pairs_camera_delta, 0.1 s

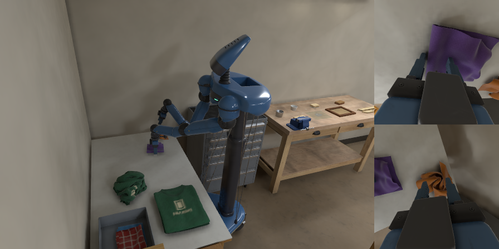R -254 -29 2228, -37 71 60, -11 -67 73, 44. L -272 225 2067, -4 86 52, -12 -52 85, 53. Base. Camera 1206, 3 -88 -48

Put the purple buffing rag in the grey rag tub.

R: position x=+0 y=+0 z=+0 | L: position x=+0 y=+0 z=+0 grip=-3 | base forward=+0 left=+0 turn_left=+0.0
